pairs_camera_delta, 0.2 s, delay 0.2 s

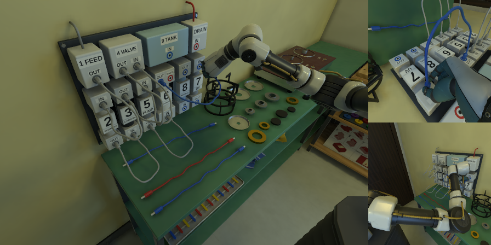R 96 -217 835, -31 -16 94, -66 74 -9, 3, tips 16 35 124, 16 61 125, 7 45 63, -10 43 56, -22 42 51. Base. Camera 1481, 1 -74 -67

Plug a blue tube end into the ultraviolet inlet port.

position x=+0 y=-4 z=+1 rotation rx=+0.4 ry=-0.7 rz=-0.7 grip=-3 thumb thumb_x=+0 thumb_y=+12 thumb_z=-4 index index_x=+2 index_y=-12 index_z=-4 ring ring_x=+0 ring_y=+0 ring_z=+0 little little_x=+0 little_y=+0 little_z=+0 | base forward=+0 left=+0 turn_left=+0.0
